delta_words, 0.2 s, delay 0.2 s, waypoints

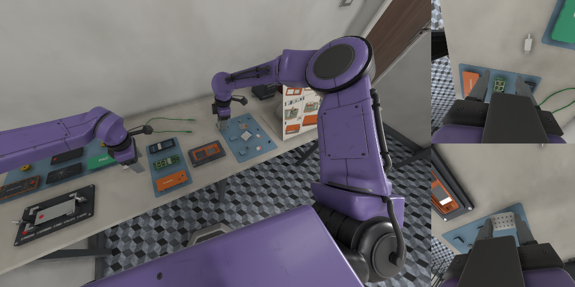R 30 511 486, 0 100 0, -19 0 98, 49. L -293 486 260, 0 100 0, -40 0 91, 57. Base. Head -17 54. Camera 1411, 0 81 58, 100 0 0

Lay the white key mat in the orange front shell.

R left 80 up 1 near 130 cw 66 close 3 L left 1 tipaway 0 B500500500
